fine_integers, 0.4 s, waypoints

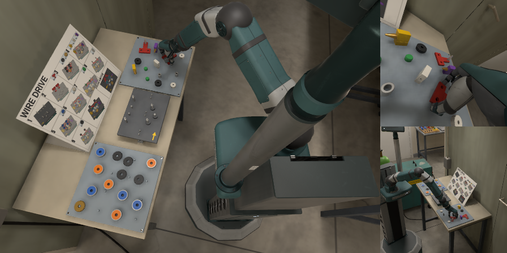R 581 384 875, 2 -2 -100, 79 61 0, 36, tips 14 11 124, 15 81 125, 6 44 71. Base. Camera -196 330 1827, 39 -5 -92, -2 -100 5
58140,38411,87498,13807,27937,-235,3635,1419,1097,12444,1477,8101,12536,617,4364,7072,0,0,0

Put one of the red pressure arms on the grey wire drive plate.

58268,38268,87400,17665,27293,1186,3300,1482,1269,12444,1495,7851,12533,615,4363,7060,7,0,0
